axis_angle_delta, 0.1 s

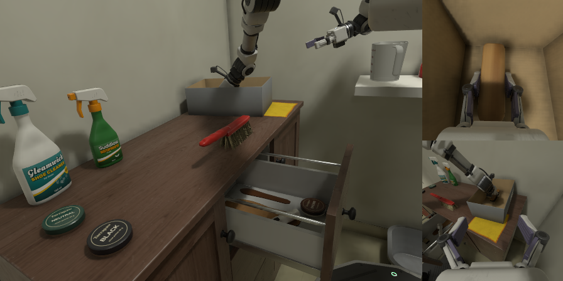R 639 -61 1059, 23 93 -29, 97 -25 -4, 96. L 749 338 853, 39 56 -73, 81 -58 -1, 45. Camera -370 594 1153, 91 -18 -38, -24 -97 -10

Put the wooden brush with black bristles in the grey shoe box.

right position: 0.0 0.0 0.0; rotation: 0.05 -1.00 -0.06 0.1
left position: -0.1 0.1 0.0; gripper: 3.5
